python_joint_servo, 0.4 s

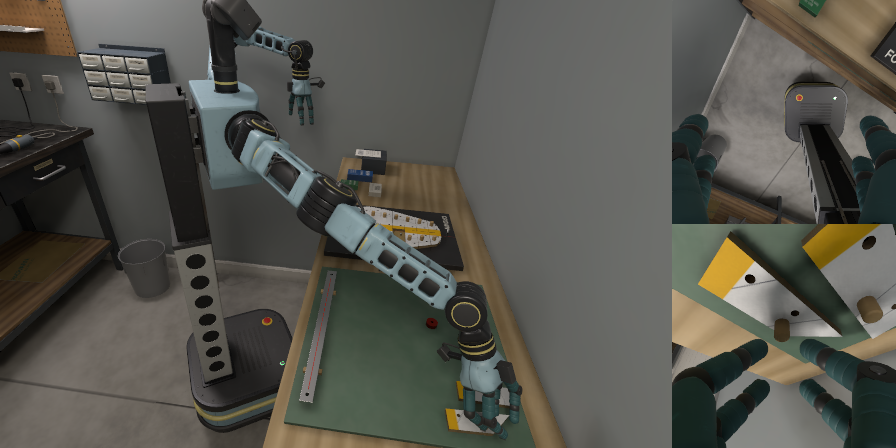R joints 65 79 -96 31 -82 42 121, 334 -856 58, 15 -50 -85, 96 29 0, 23, tips 19 -20 131, 19 20 131, -19 21 131, -19 -20 131. L joints -10 128 32 128 -49 80 -41, 342 227 293, 0 0 -100, 0 -100 0, 112, tips 19 66 131, 19 -66 131, -19 -66 131, -19 66 131. Torso joints 745. Base. Camera -98 -1049 678, 36 76 -54, 91 -40 5
right.servo_j([1.134, 1.380, -1.681, 0.545, -1.429, 0.727, 2.114])
right.gripper.move(0.023)
right.move_thumb(0.019, -0.020, 0.131)
right.move_index(0.019, 0.020, 0.131)
right.move_middle(-0.019, 0.021, 0.131)
right.move_ring(-0.019, -0.020, 0.131)
left.servo_j([-0.170, 2.238, 0.550, 2.239, -0.863, 1.396, -0.719])
left.gripper.move(0.112)
left.move_thumb(0.019, 0.066, 0.131)
left.move_index(0.019, -0.066, 0.131)
left.move_middle(-0.019, -0.066, 0.131)
left.move_ring(-0.019, 0.066, 0.131)
torso.move(0.745)
base.move(0.000, 0.000, 0.000)

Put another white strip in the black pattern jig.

right.servo_j([1.072, 1.334, -1.674, 0.477, -1.357, 0.699, 2.073])
right.gripper.move(0.009)
right.move_thumb(0.019, -0.011, 0.131)
right.move_index(0.019, 0.012, 0.131)
right.move_middle(-0.019, 0.015, 0.131)
right.move_ring(-0.019, -0.013, 0.131)
